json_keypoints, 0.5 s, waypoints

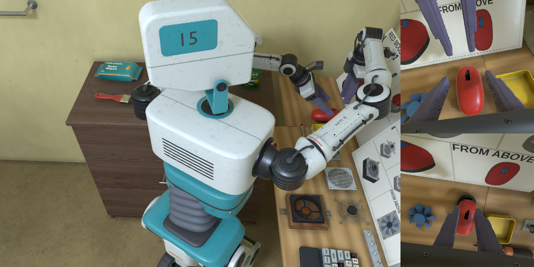R 609 -250 111, -2 3 -100, -86 -51 0, 30. L 579 -204 70, 34 -62 -71, -88 -48 -1, 73. Base. Camera -521 -368 969, 56 40 -72, 56 -83 -2
{"right": {"points": [611.2, -253.9, 231.3, 630.5, -237.6, 111.4, 587.6, -263.3, 111.4]}, "left": {"points": [537.7, -129.6, 155.0, 538.2, -226.2, 69.9, 620.0, -181.7, 70.7]}, "base": [0.0, 0.0, 0.000]}

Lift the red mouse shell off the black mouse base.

{"right": {"points": [611.3, -254.1, 231.2, 630.6, -237.8, 111.2, 587.7, -263.5, 111.3]}, "left": {"points": [539.3, -132.2, 146.4, 538.1, -226.6, 59.0, 620.0, -182.2, 59.5]}}
